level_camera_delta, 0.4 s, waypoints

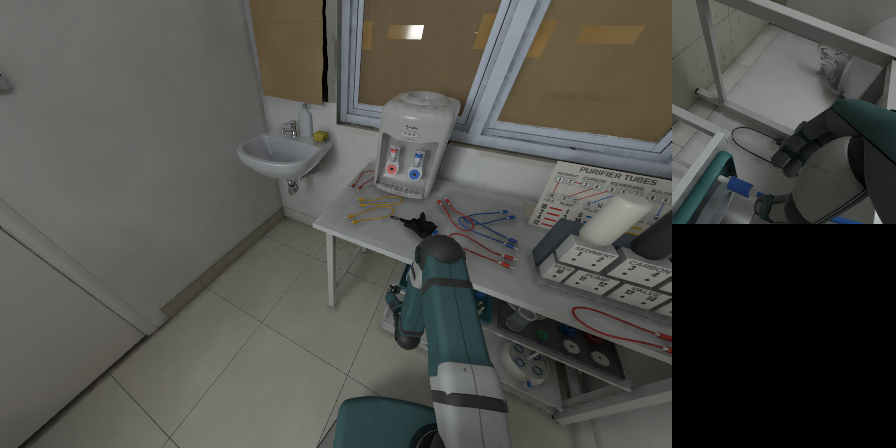R 279 841 502, 66 42 63, -70 1 72, 30, tips 15 24 124, 21 69 126, 4 70 125. Base. Camera 1397, 0 66 75, 100 0 0

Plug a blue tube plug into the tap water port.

R528528537521505497501t500500500i500500500m500500500
